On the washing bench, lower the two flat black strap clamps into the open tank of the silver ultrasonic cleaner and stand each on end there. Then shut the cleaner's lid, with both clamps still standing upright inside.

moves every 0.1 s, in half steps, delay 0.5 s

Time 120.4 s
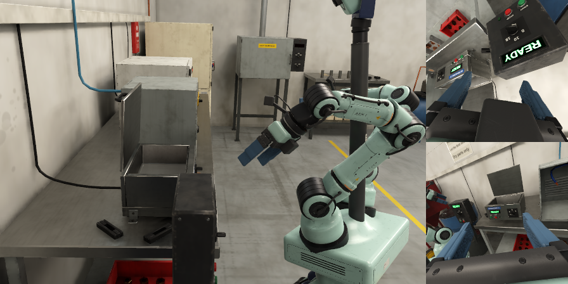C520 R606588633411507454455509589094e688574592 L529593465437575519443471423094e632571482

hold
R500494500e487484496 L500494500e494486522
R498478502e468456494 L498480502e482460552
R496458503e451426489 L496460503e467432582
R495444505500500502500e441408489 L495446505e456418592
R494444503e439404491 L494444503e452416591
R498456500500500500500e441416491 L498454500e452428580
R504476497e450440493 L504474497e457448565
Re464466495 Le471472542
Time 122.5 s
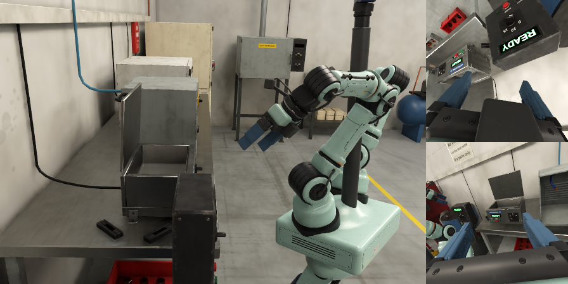C520 R606577633411507455455509589094e673554589 L528582465437575519442471424094e620554503

L383508567492552491500
L386508565492552491500
L388508564493550493496
L392508561495550493500
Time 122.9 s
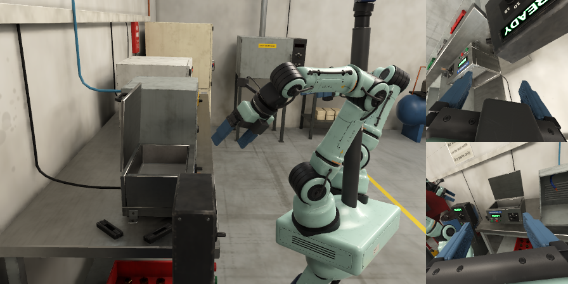C520 R606577633411507455455509589094e673554589 L513583474444578528428471436091e609549495

L396510561494552491500
L397516556492552491500
L400526554492552491496
L403540549492552491500
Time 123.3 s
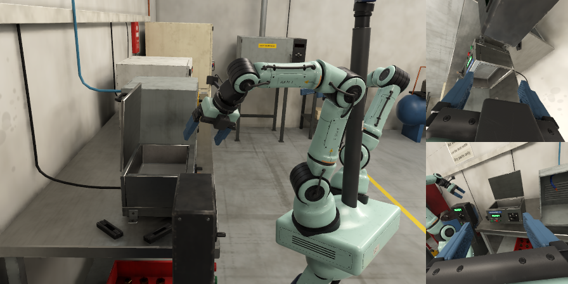C520 R606577633411507455455509589094e673554589 L495584484458582538412474459087e589545487

L411556544492550491500
L421574535492552491500
L432588525494550491496
L448602514494552491500
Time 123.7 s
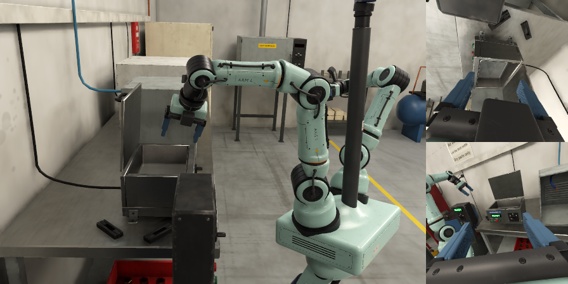C520 R606577633411507455455509589094e673554589 L476586494475586545403478489079e566547485

L462614503494550491500
L477622494492552491500
L488626488492550491500
L493628485492550491500
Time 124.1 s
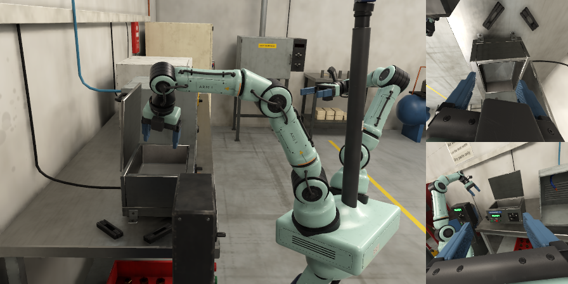C520 R606577633411507455455509589094e673554589 L463595501492589546403483517075e543554488

L497628482492548491500
L497624482492546491500
L497620482495542493500
L497612482495538493500
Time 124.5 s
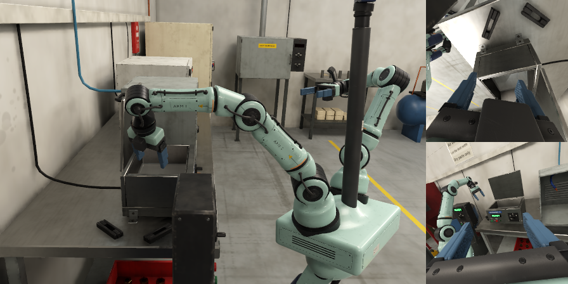C520 R606577633411507455455509589094e673554589 L457612501509590542411488543075e526565490

L497606482495534495500
L497596484495530495500
L497588486495526497500
L498576490497520496500
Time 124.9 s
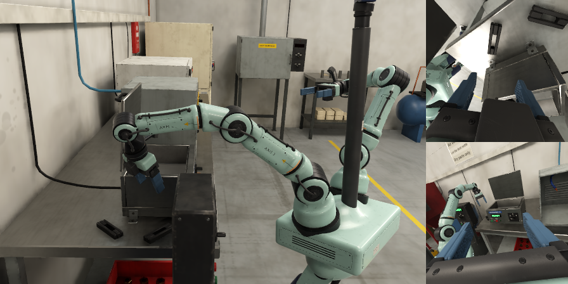C520 R606577633411507455455509589094e673554589 L456631499523591535424494565075e517575491

L496566491
L497546494
hold
L500510498500502500500
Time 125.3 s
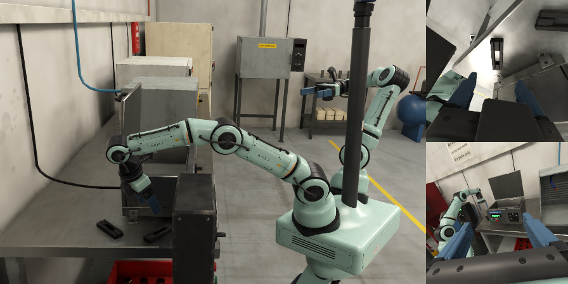C520 R606577633411507455455509589094e673554589 L456646496531591528436498576075e511584492

hold
hold
hold
L505510503500508500505
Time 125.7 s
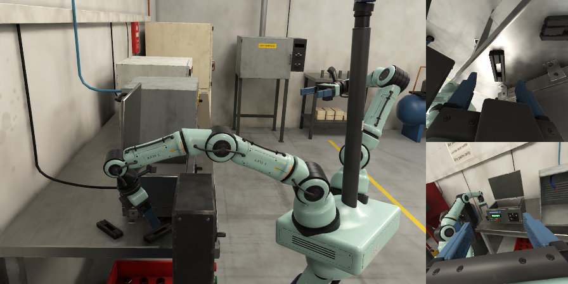C520 R606577633411507455455509589094e673554589 L455657495535591524443500582075e508590492

L507520507500518500509
L512528508500528500500
L512532508500532500500
L512532508500532500500
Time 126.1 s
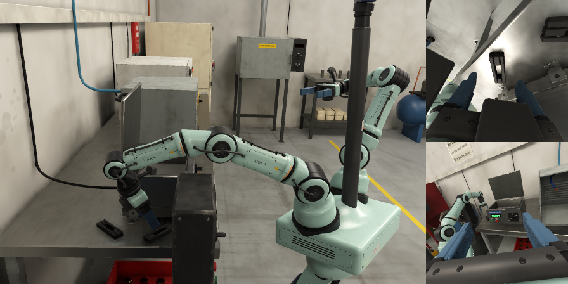C520 R606577633411507455455509589094e673554589 L455658495535591524443500582075e507591492

L509532506498528500500
L509538506500522500500
L509544506
L507544507
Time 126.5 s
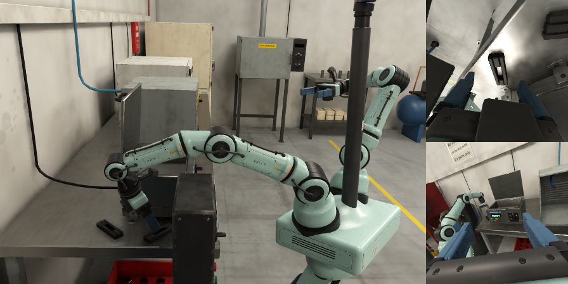C520 R606577633411507455455509589094e673554589 L456660495536591522449500586084e507591493

L505540505
L503528504
L500518502498500500460
L500510500500500500460
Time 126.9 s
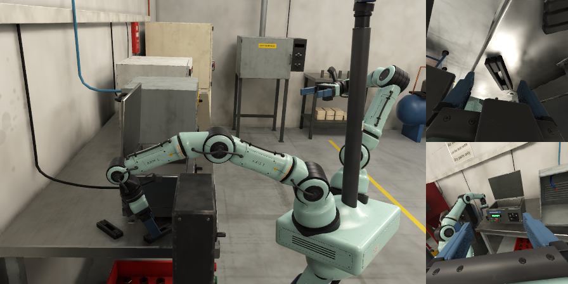C520 R606577633411507455455509589094e673554589 L458666496539591515464500593084e506592495

L500506500500500500460
L502504500500500500460
L500502500500500500464
hold
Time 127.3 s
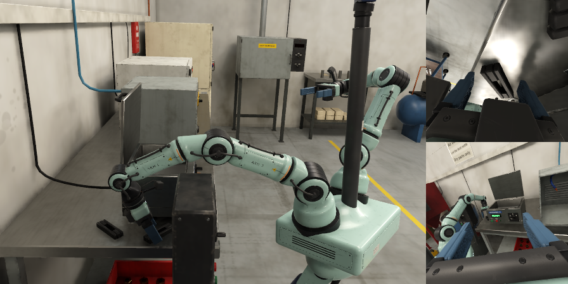C520 R606577633411507455455509589094e673554589 L459672497540591515466500594084e506593495

hold
hold
hold
hold
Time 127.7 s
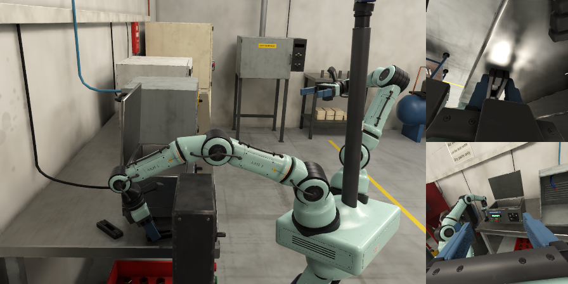C520 R606577633411507455455509589094e673554589 L459673497540591515466500594034e506594495

L500468500497498505500
L500434500493496507500
L502390500485492517500
L504360499476488525500
L506350501471484532500
L506348499468482535500
L506354499468482537500
L507360503466482537500
L504366511466480537500
